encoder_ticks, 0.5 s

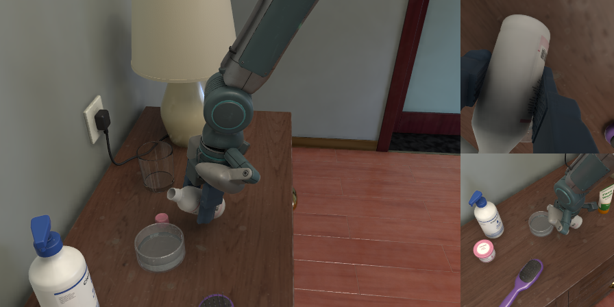R joints -21 57 94 -8 17 -31, 625 215 863, 21 3 -98, -85 50 -16, 45. Torso joints 305. Camera 309 704 1391, 39 -73 -56, -89 -46 -2
1810,2700,3116,1952,2241,1692,45,305

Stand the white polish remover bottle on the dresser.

1812,2668,3265,1974,1934,1828,43,305
